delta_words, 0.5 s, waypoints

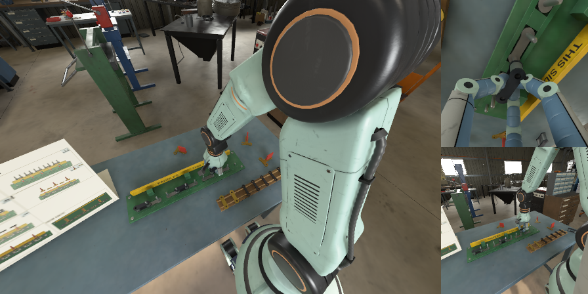R -25 584 338, -4 100 9, -44 -10 89, 0, tips 0 -14 145, 5 1 146, -6 1 145. Base. Head -28 52. Camera 643, 0 79 62, 100 0 0

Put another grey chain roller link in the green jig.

R down 12 open 7t500512494i480490486m519491486 B500500500
